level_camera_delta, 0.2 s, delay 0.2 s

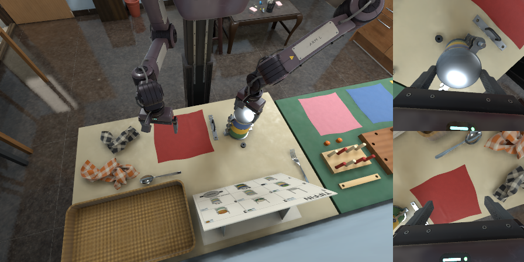R -138 640 385, 0 100 0, -100 0 9, 110. L 227 690 499, 0 100 0, -69 0 72, 94. Base. Camera 844, 1 86 51, 100 -1 0

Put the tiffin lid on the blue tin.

R500500500 L501503500500500500516 B500500500
